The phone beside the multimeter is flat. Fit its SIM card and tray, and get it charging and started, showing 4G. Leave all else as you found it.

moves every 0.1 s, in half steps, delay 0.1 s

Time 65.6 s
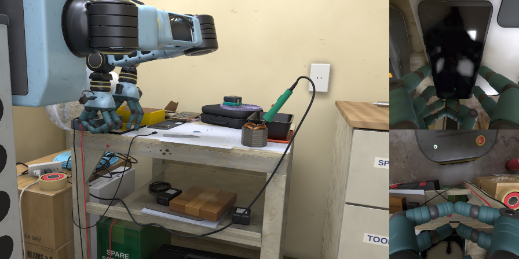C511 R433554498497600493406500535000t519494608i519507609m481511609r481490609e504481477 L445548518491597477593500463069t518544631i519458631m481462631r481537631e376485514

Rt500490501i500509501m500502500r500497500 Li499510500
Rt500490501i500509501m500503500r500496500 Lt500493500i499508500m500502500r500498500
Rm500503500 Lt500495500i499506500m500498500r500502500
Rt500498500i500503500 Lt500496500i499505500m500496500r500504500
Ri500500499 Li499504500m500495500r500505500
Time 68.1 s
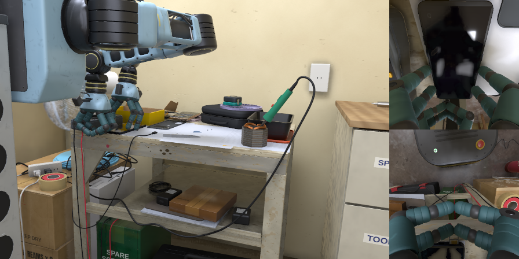C511 R431555494497600493406500535000t519494610i519507609m481507609r481493610e503480478 L445549518491597477593500463069t518544630i519458630m481462631r481537631e376485514

R504500514t500506496i500492494m500492494r500508494 L496518501t500498501
R504500514t500503498i500497498m500496497r500504497
R504500514t500502499m500497498r500503498
R504500514t500501499i500498499m500498499r500502499 Lt500497501i500503501m500501500
R506500513r500502498 Lt500494501i500507501m500504500r500496500
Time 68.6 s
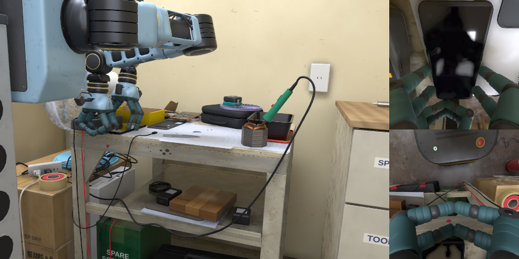C511 R431555496497600493406500535000t519495609i519507609m481506609r481494609e503481478 L445549518491597477593500463069t518544631i519458630m481461631r481538631e376485514

R504500512i500498498m500498498 Lt500493501i500509501m500506500r500494500
R504500510r500502498 Lt500493500
R504500510t500501498 Lt501494500i500508501m500502500r500497500
R504500510m500499498 Lt501495500i500506501m500499500r500501500
R504500510t500501499i500498499 Lt501496500i500505501m500497500r500503500
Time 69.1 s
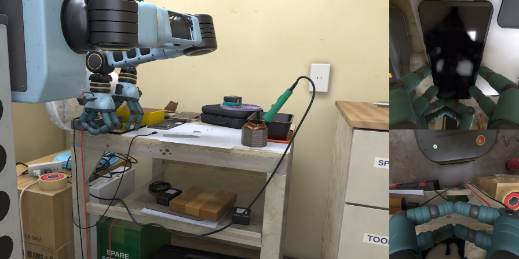C511 R432555498497600493406500535000t519494609i519507609m481506609r481494609e503481477 L445549518491597477593500463069t518543631i519458630m481466631r481533631e376485514

R504500510i500499499r500501499 Li500504501r500504500
R504500512m500498499r500501499 Lt500497501m500497500
Rt500501499 Li500503501m500497500r500503500
hold
hold
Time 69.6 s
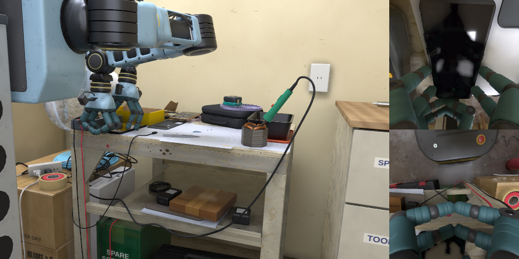C511 R433555499497600493406500535000t519494609i519507609m481507609r481494608e503481477 L445549518491597477593500463070t518544631i519458630m481462631r481537631e376485514

hold
R500498500 L498516498t500495500i500506501m500502500r500498500
R496498490 L498512498t500494500i500508501m500504500r500496500
R493496479 L496510499m500505500r500495500
R489496471 L496508499i500507501m500502500r500498500
R487494470 Lt500495501i500506501m500499500r500501500
R488494474 Lt500496501i500504501m500497500
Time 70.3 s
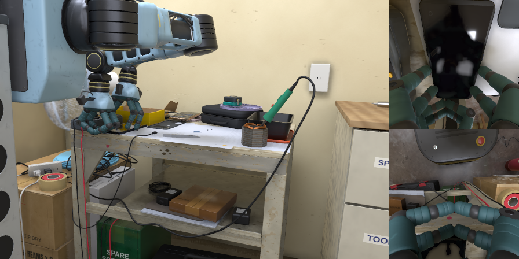C511 R432554497497600493406500535000t519494609i519507609m481507609r481493609e503481477 L445549518491597477593500463069t518544630i519458630m481465631r481534631e376485514

R491496481 Lr500503500
Li500503501m500497500r500503500
Lt500497500
Lt500496500i500504501m500499500r500501500
Lt500493500i500508500m500505499r500495499
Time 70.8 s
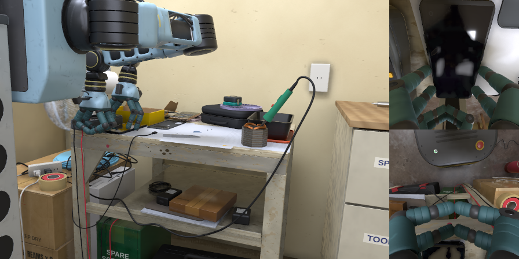C511 R430554493497600493406500535000t519494609i519507609m481507609r481493609e503480477 L445548518491597477593500463070t518544631i519458631m481462631r481537631e376485514

Lt500490500i500512500m500509499r500492499
L496508499t500491500m500508499
L498504498t500493500i500509500m500502500r500498500
R500502502m500499499 Lt500494500i500507500m500497500r500503500
R501502504 L497504494t500495501i500505501m500495501r500505501
R501504504 L495502493t500496500i500504500m500495500r500505500
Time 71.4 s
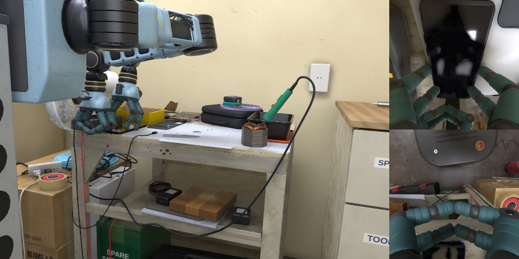C511 R430554493497600493406500535000t519494609i519507609m481507609r481493609e503481477 L445548518491597477593500463069t518543631i519458631m481468630r481531630e376485514

R499504506 L494502491m500496500r500504500
R499504506 L494504491t500497500i500504500m500496500r500503500
R499502506
R501502506m500498499 L497504492t500498500i500504500r500502500
R501504506 L497508494
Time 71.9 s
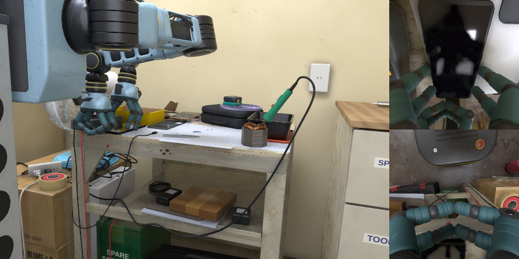C511 R431555495497600493407500535000t519494609i519507609m481507609r481493609e503481478 L445548517491597477593500462070t518543631i519457630m481462631r481537631e375485514

Lm500499500
R500502502
L497508496i500504501
Li500505501
Lm500501500r500499500
Lt500497501i500506501
R498500500
R499500504 L497510496
R499500508 L497514496
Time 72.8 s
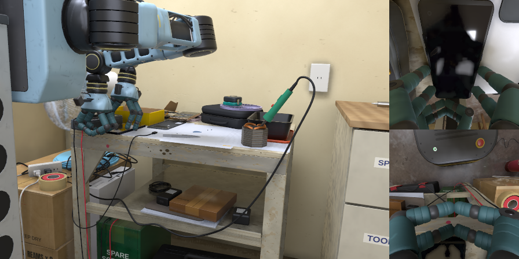C511 R431555495497600493406500535000t519494609i519507609m481507608r481493609e503481478 L445549517491597477593500463070t518543631i519457630m481462631r481537631e375485515

R500500512 L497516496t500496500i500508500m500502500r500498500
R502500510 L497518494t500495500m500503500r500497500
R504500510
R504500510 L495518493t501496500i500507501m500501500r500499500
R504500510 Lt501497500i500507501m500499500r500501500
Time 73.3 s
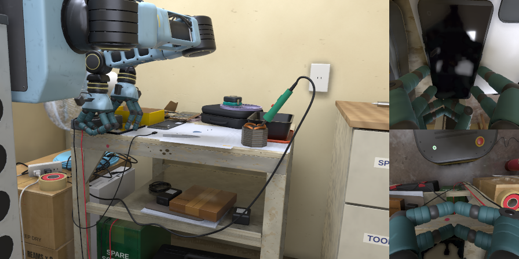C511 R431555497497600493406500535000t519494609i519507609m481507608r481493609e503481478 L445549517492597477593499463070t518542631i519456630m481464631r481535631e375485515

R503500508 L494518491i500506501m500498500r500502500
R503500508 Lt500498501
R504500510 L494516491i500505501m500498500r500502500
R504500510 L492516489t500496501i500507501m500500501r500500501
R504500510 Li500506501
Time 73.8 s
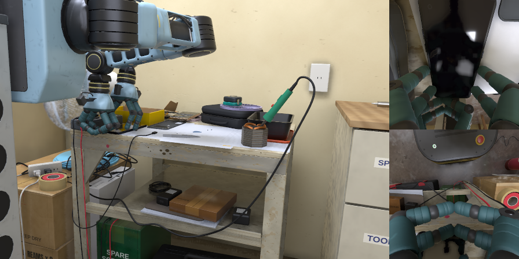C511 R432555499497600493406500535000t519494609i519507609m481507609r481494608e503482478 L445549516492597478593499463070t519543630i519456630m481462631r481536631e375484515

hold
Lt499496501
Lm500500499r500500499
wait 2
R500500500m500499499e502494500 L497514494
R497500492e500490502 L498512498
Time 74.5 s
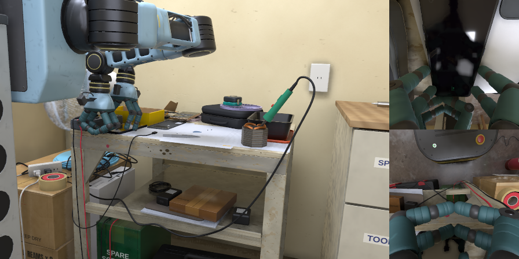C511 R432555499497600493406500535000t519494609i519507609m481507609r481494608e503482478 L444549516492597478593499463070t519543631i519457630m481463631r481536631e374485515

R495498485r500501499e500494500 L498510498
R492496475 L498508498
R491494467 L498508498
R490492463
R492494473
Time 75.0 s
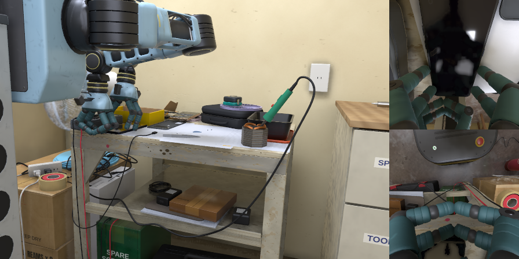C511 R431555496497600493406500535000t519494609i519507609m481507608r481493608e503480478 L444549516492597477593499463070t518543631i519456630m481463631r481536631e375485515

R495496485
Rm500498499
hold
hold
R497500496498502500500 L495506497498500502500
R497502494498504500500 L495506493
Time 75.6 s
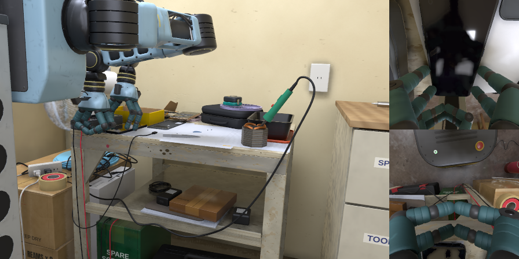C511 R430554493497600493406500535000t519494609i519507609m481506608r481493608e503480478 L445549516492597477593499463070t518542631i519456630m481463631r481536631e375485515

R496502490498504500500 L494506487
R494502487 L491506481498498502500
R494502485 L490506475
R494502485r500502499 L490506475498496502500
R494502487 L490506475
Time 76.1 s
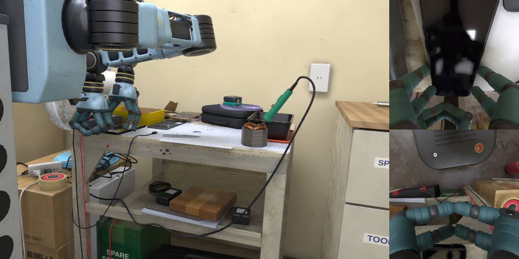C511 R429554490497600492407500537000t519494609i519507609m481506608r481493608e503481478 L444548514492597477593499464070t519543631i519456630m481463631r481536631e373484515

R494502487 L490506477498496502500
R496502488 L491506479
R496502490 L493506483
L494506487
hold
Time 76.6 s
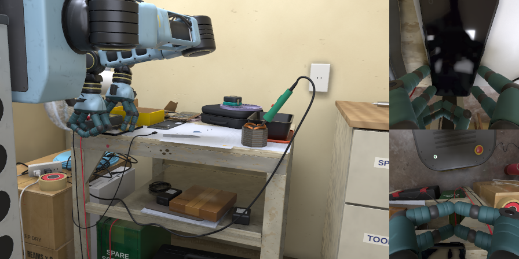C511 R428555488497600492407500537000t519494609i519507609m481506608r481493609e502481478 L443548510492597476594499466070t519543631i519456630m481463631r481536631e371484516

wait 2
L497504496t500497500i500504500
L497502496t500499500i500501500
L497498496t500501500i500499500m500499500r500501500
L497492496t500503500i500497500m500497500r500503500
L497484496t500503500
L498480498m500497500r500503500
